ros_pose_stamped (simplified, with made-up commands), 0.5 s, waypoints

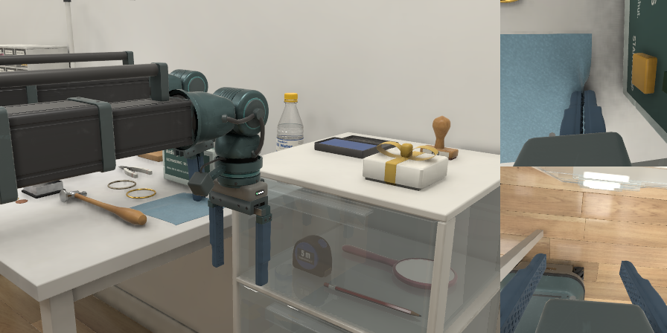R 633 -195 763, 0 0 -100, 0 -100 0, 80. L 829 110 764, 11 1 -99, 99 3 11, 2. Camera 120 -685 1112, 71 65 -26, 67 -74 0
right_pose: {position: {x: 0.6332, y: -0.1954, z: 0.7629}, orientation: {x: -1.000, y: 0.000, z: 0.001, w: 0.000}}
right_gripper: {position: 0.0800}
left_pose: {position: {x: 0.8286, y: 0.1097, z: 0.7642}, orientation: {x: 0.697, y: 0.716, z: 0.039, w: 0.036}}
left_gripper: {position: 0.0017}

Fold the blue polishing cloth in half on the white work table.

right_pose: {position: {x: 0.6333, y: -0.1949, z: 0.7629}, orientation: {x: -1.000, y: 0.000, z: 0.001, w: 0.000}}
left_pose: {position: {x: 0.8315, y: 0.1096, z: 0.7682}, orientation: {x: 0.693, y: 0.712, z: 0.083, w: 0.078}}
left_gripper: {position: 0.0000}
